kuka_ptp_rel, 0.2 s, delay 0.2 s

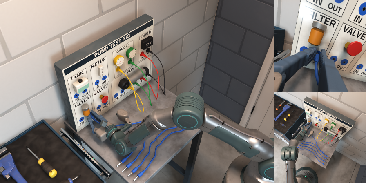R joints -36 55 91 41 -62 156, 758 354 964, 100 1 -2, 1 -100 6, 12. Torso joints 134. Base. Camera -77 804 2057, 53 -47 -71, -67 -75 0

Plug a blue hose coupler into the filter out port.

PTP_REL {A1 0.21, A2 0.41, A3 -0.98, A4 -0.01, A5 0.51, A6 -0.33}
GRIP(0.0)
